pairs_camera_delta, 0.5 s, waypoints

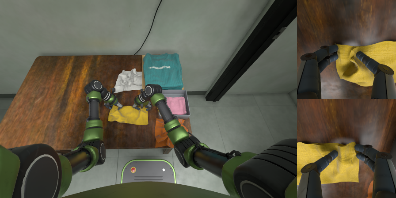R -41 65 933, 2 46 89, 100 -9 3, 40, tips 0 -28 144, 12 27 145, -12 31 145. L -234 58 938, -1 46 89, 97 21 -10, 42, tips 0 32 144, 12 -27 146, -12 -26 145. Base. Head 0 60. Camera 859, 0 -50 -87

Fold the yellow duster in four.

R: position x=+9 y=-1 z=-1 rotation rx=+2.2 ry=+0.0 rz=+0.0 grip=-13 thumb thumb_x=+0 thumb_y=+6 thumb_z=+0 index index_x=+0 index_y=-7 index_z=+0 middle middle_x=+0 middle_y=-7 middle_z=+0 | L: position x=-8 y=-2 z=+0 rotation rx=+2.2 ry=+0.4 rz=-0.2 grip=-13 thumb thumb_x=+0 thumb_y=-6 thumb_z=+1 index index_x=+0 index_y=+7 index_z=+0 middle middle_x=+0 middle_y=+6 middle_z=+0 | base forward=+0 left=+0 turn_left=+0.0 | head pan=+0.2 tilt=+0.0
